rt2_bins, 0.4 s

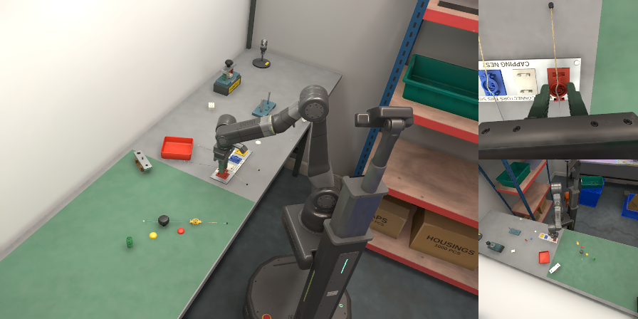R 265 394 48, 0 0 -100, -81 59 0, 26. Base. Camera -987 702 1228, 72 -22 -66, -22 -97 8

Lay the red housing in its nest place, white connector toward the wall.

0 128 128 127 128 128 128 255 128 128 128
